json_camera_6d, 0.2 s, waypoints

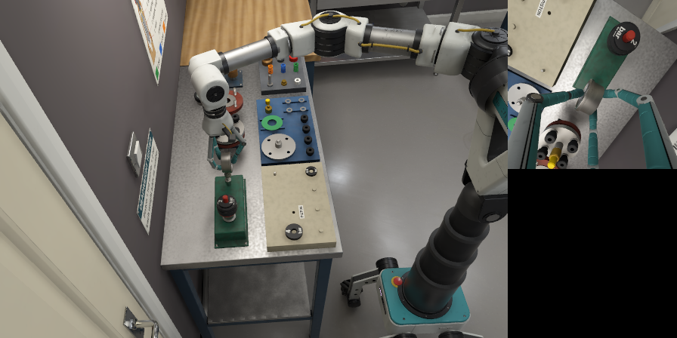R -88 -24 1279, 7 63 78, -100 7 3, 33, tips 0 -25 200, 19 13 200, -18 12 200. Base. Camera 1145, -6 -63 -78
{"arm": {"position": [-0.088, -0.024, 1.279], "rotation": [0.040, 0.776, -0.630, -0.997, 0.072, 0.026], "gripper": 0.033, "thumb": [0.000, -0.025, 0.200], "index": [0.019, 0.013, 0.200], "middle": [-0.018, 0.012, 0.200]}, "base": [0.000, 0.000, 0.000]}

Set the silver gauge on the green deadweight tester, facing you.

{"arm": {"position": [-0.089, -0.016, 1.289], "rotation": [0.039, 0.774, -0.632, -0.997, 0.069, 0.023], "gripper": 0.018, "thumb": [0.000, -0.003, 0.194], "index": [0.011, -0.001, 0.197], "middle": [-0.011, -0.002, 0.196]}, "base": [0.000, 0.000, 0.000]}
